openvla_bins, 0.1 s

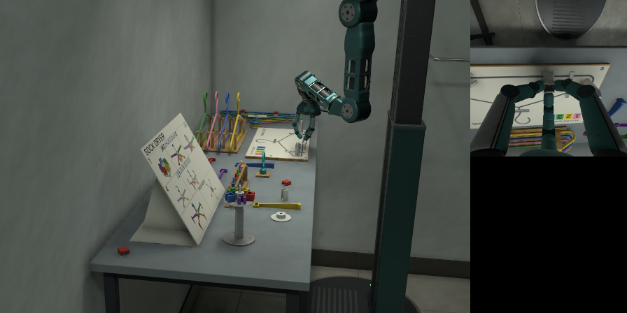R 286 -85 2322, -14 95 26, -61 12 -78, 14, tips 0 -15 152, 14 8 152, -12 7 152. Base. Camera 1528, 1 -95 -30

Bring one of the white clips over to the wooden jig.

128 130 129 128 128 128 23 128 128 128 128 128 128 128 128 128 128 128 128
